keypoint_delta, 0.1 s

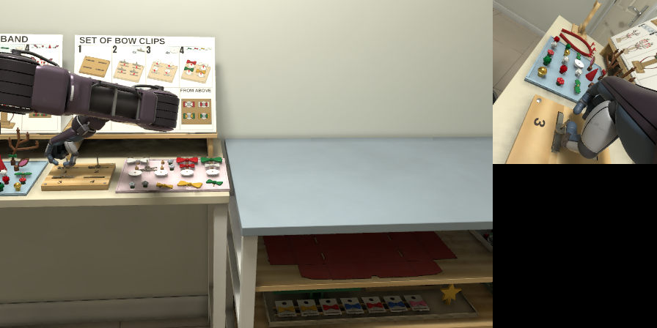R -481 530 1228, -11 99 -10, -98 -9 17, 5, tips 14 26 91, 15 52 92, 6 36 62, -8 34 55, -18 33 50. Base. Camera 578, 1 38 92, 100 -3 0

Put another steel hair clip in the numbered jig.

R499496497498500503509502509t500500500i500500500m500500500r500500499l501500499 B500500500
